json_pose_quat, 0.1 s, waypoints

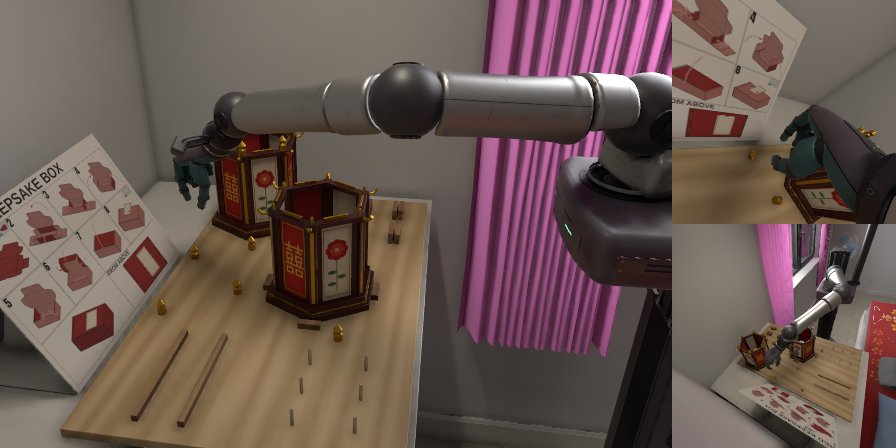R 804 -141 156, 7 -6 -100, 83 -54 9, 15, tips 15 26 124, 15 67 125, 6 44 74, -9 40 66, -21 39 59. Base. Camera 382 906 696, 12 -87 -48, -99 -13 0
{"arm": {"position": [0.804, -0.141, 0.156], "rotation": [0.043, 0.878, 0.476, 0.019], "gripper": 0.015, "thumb": [0.015, 0.026, 0.124], "index": [0.015, 0.067, 0.125], "middle": [0.006, 0.044, 0.074], "ring": [-0.009, 0.040, 0.066], "little": [-0.021, 0.039, 0.059]}, "base": [0.000, 0.000, 0.000]}

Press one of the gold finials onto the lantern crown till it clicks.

{"arm": {"position": [0.819, -0.147, 0.079], "rotation": [0.043, 0.878, 0.476, 0.024], "gripper": 0.017, "thumb": [0.015, 0.024, 0.125], "index": [0.015, 0.069, 0.125], "middle": [0.006, 0.044, 0.075], "ring": [-0.010, 0.040, 0.067], "little": [-0.021, 0.039, 0.060]}, "base": [-0.001, -0.001, 0.000]}
